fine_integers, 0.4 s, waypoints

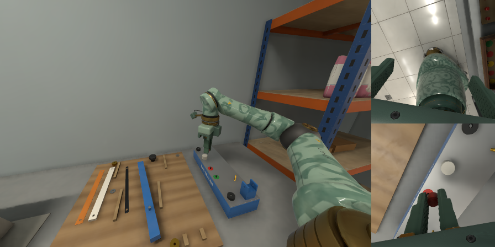R 475 -461 135, 2 0 -100, 20 -98 1, 15. L 330 350 63, -7 -1 -100, 49 -87 -3, 110. Base. Head -46 20. Camera 222 -67 422, 65 -67 -35, -72 -70 0
47470,-46142,13545,31194,3208,249,1486,33033,34994,6316,-30233,-7990,1119,11000,0,0,0,-7995,3547

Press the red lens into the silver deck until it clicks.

45309,-44789,8976,31173,4032,159,15,33045,34986,6315,-30229,-7987,1109,11000,-13,-14,-1,-7993,3548
